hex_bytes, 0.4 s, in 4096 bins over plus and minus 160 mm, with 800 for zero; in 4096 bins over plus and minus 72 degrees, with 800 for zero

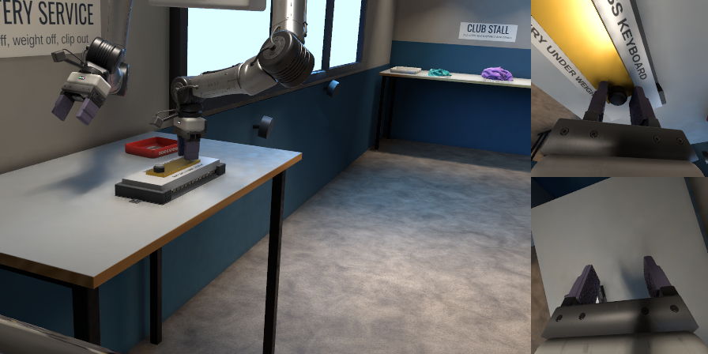R -443 250 1332, -32 76 -56, -87 0 49, 70. L -193 375 1519, 0 100 0, -50 0 87, 36. Base. Camera 442, 1 27 96, 100 -5 0

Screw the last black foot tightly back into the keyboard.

8008008008008008004248007FF8018037F926D9CD800800800
